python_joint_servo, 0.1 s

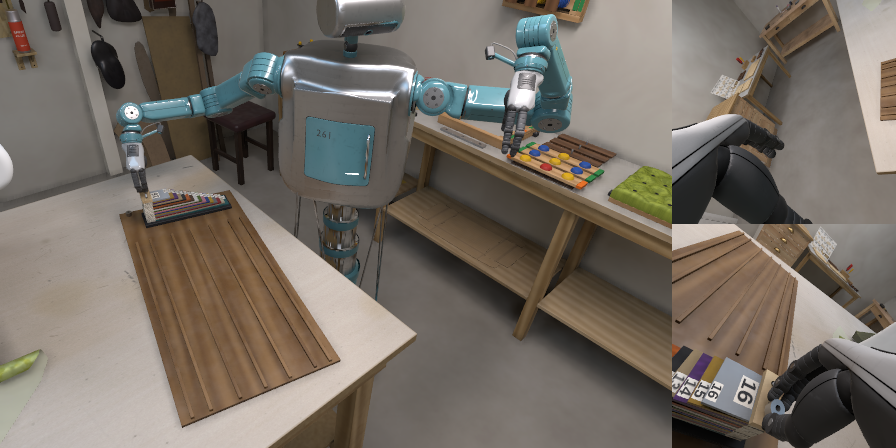R joints -36 44 57 88 90 -79 -66, 218 -602 129, -1 0 -100, 90 43 -1, 12, tips 15 31 124, 24 57 125, 7 57 125. L joints 21 88 38 121 98 -106 32, 315 411 510, 0 0 -100, -100 0 0, 96, tips 15 12 123, 21 -106 124, 4 -106 125. Torso joints 382. Base. Camera 1312 241 937, -79 -15 -59, -23 97 5
right.servo_j([-0.636, 0.773, 0.995, 1.543, 1.571, -1.373, -1.157])
right.gripper.move(0.012)
right.move_thumb(0.015, 0.031, 0.124)
right.move_index(0.024, 0.057, 0.125)
right.move_middle(0.007, 0.057, 0.125)
left.servo_j([0.365, 1.538, 0.666, 2.120, 1.713, -1.850, 0.556])
left.gripper.move(0.096)
left.move_thumb(0.015, 0.012, 0.123)
left.move_index(0.021, -0.106, 0.124)
left.move_middle(0.004, -0.106, 0.125)
torso.move(0.382)
base.move(0.000, 0.000, 0.000)

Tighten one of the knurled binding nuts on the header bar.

right.servo_j([-0.688, 0.620, 1.039, 1.776, 1.320, -1.167, -0.632])
right.gripper.move(0.000)
right.move_thumb(0.016, 0.039, 0.121)
right.move_index(0.023, 0.053, 0.124)
right.move_middle(0.006, 0.051, 0.123)
left.servo_j([0.365, 1.536, 0.667, 2.121, 1.713, -1.852, 0.556])
